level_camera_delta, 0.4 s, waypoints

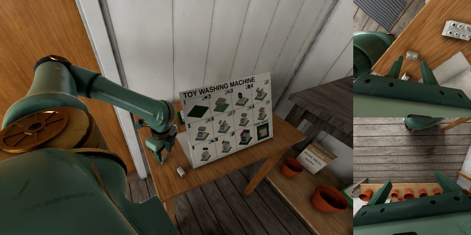R 400 332 -81, 0 100 0, -57 0 82, 110. L -50 487 330, 1 100 1, 58 -1 81, 46. Base. Head 55 42. Camera 1297, 0 67 74, 100 0 0

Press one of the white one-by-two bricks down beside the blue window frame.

R500500500 L499509500500500500500
